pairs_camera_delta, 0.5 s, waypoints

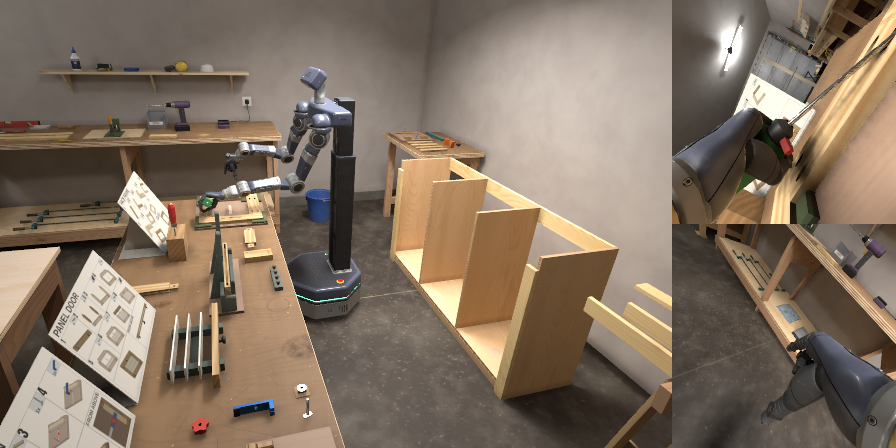R -694 -320 2731, -13 90 42, -74 -37 57, 72, tips 15 -12 123, 15 105 124, 6 43 74, -10 40 66, -21 39 60. L -695 -73 2158, -54 84 -10, 82 55 16, 0, tips 15 -36 120, 21 -49 122, 5 -43 120, -12 -46 120, -30 -55 110. Base. Camera 924, 3 -91 -42

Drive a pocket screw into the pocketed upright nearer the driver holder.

R: position x=+0 y=+0 z=+1 rotation rx=-0.1 ry=+0.0 rz=+0.0 grip=+1 thumb thumb_x=+0 thumb_y=+0 thumb_z=+0 index index_x=-1 index_y=+0 index_z=+0 middle middle_x=+0 middle_y=+0 middle_z=+0 ring ring_x=+0 ring_y=+0 ring_z=+0 little little_x=+1 little_y=-1 little_z=-1 | L: position x=-6 y=-3 z=+19 rotation rx=-0.4 ry=+0.3 rz=-0.3 thumb thumb_x=+4 thumb_y=-26 thumb_z=-11 index index_x=-1 index_y=+15 index_z=-7 middle middle_x=+0 middle_y=+0 middle_z=+0 ring ring_x=+0 ring_y=+1 ring_z=+0 little little_x=+3 little_y=+5 little_z=-1 | base forward=+0 left=+0 turn_left=+0.0
